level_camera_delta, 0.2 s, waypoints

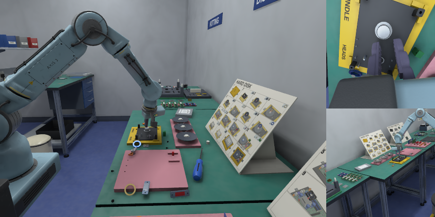R -77 337 865, -15 92 35, 86 -5 50, 20. Base. Camera 1219, 0 29 96, 100 0 0

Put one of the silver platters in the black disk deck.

R521489485497510479500
